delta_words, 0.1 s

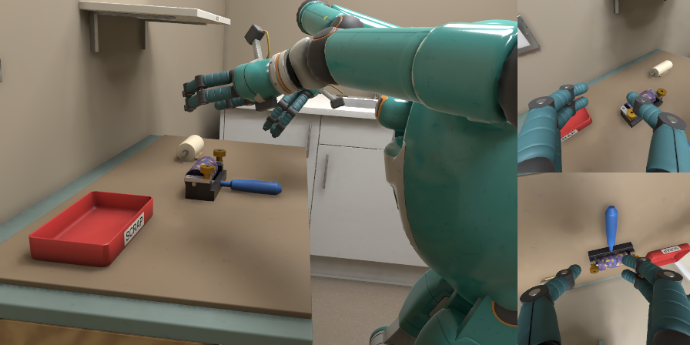R 45 170 897, -56 82 -12, -11 -21 -97, 59, tips 0 -42 146, 12 34 147, -12 34 147. L -80 102 723, -77 37 51, 60 18 78, 56, tips 0 42 146, 12 -31 147, -12 -31 147. Base. Camera 309, 2 29 96, 100 -7 0

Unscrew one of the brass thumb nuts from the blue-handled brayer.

R down 5 near 4 close 11t500506499i500494499m500494499 L left 6 down 4 away 16 tipnear 4 cw 2 tipright 1 close 13t500489500i500504500m500504500
